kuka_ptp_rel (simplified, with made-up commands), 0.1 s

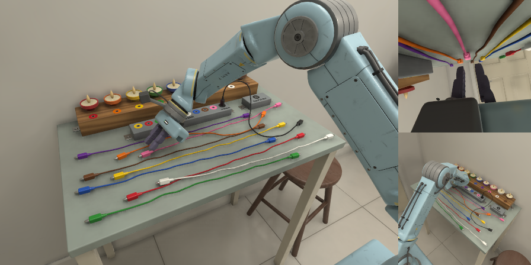R joints -12 46 4 86 40 67 41, 608 291 827, -9 75 -65, -99 -12 -1, 18. Torso joints 374. Base. Camera 91 419 1244, 71 -38 -60, -45 -89 2

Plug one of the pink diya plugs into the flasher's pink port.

PTP_REL {A1 -0.25, A2 0.32, A3 0.09, A4 0.08, A5 0.48, A6 -0.55, A7 -0.11}
